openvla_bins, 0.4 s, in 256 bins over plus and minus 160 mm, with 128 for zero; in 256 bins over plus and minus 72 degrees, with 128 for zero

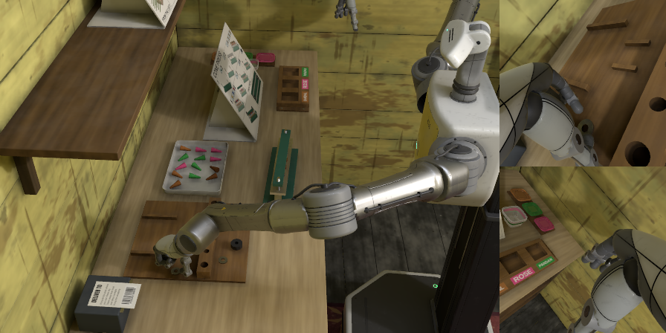R 345 -521 2067, 0 79 61, -31 -58 75, 104, tips 9 -10 133, 25 112 135, 7 113 135, -11 113 131. L -199 274 1558, 1 79 61, 79 37 -48, 18, tips 16 -26 122, 17 -75 123, 7 -47 80, -11 -43 72. Base. Camera 1189, 0 -79 -61

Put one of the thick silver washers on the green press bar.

128 128 128 128 128 128 255 128 128 128 128 128 128 128 128 128 128 128 128 128 132 130 128 128 128 42 128 126 128 128 129 128 128 128 128 128 128 128 128 128 128
